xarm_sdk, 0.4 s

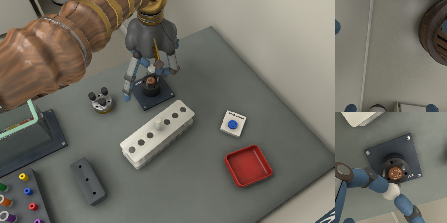R 629 -114 98, 0 -1 -100, -86 52 0, 20, tips 0 -20 162, 116 0 176, 0 20 163, -116 0 177. L 467 357 110, 0 0 -100, 0 -100 0, 195, tips 0 110 179, 110 0 179, 0 -110 179, -110 0 179. Base. Camera 688 -595 688, -1 50 -86, 100 6 2
right.set_servo_cartesian([629.4, -113.6, 97.9, -179.8, -0.3, -121.0])
right.set_gripper_position(88)
right.move_thumb(0.0, -19.5, 162.4)
right.move_index(115.9, 0.3, 176.4)
right.move_middle(0.2, 20.3, 162.6)
right.move_ring(-115.8, 0.1, 176.9)
left.set_servo_cartesian([467.1, 356.6, 109.7, 179.7, 0.0, 0.0])
left.set_gripper_position(850)
left.move_thumb(0.0, 109.8, 178.8)
left.move_index(109.8, 0.0, 178.8)
left.move_middle(0.0, -109.8, 178.8)
left.move_ring(-109.8, 0.0, 178.8)
base.move(0.0, 0.0, 0.0)

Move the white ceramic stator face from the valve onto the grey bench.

right.set_servo_cartesian([668.3, -54.5, 101.1, -179.7, -0.3, -150.1])
right.set_gripper_position(25)
right.move_thumb(0.0, -17.0, 160.4)
right.move_index(119.5, 0.3, 174.9)
right.move_middle(-0.4, 16.8, 160.4)
right.move_ring(-119.3, 0.1, 175.3)
left.set_servo_cartesian([467.5, 357.0, 109.3, 179.8, -0.1, 0.0])
base.move(0.0, 0.1, 0.0)
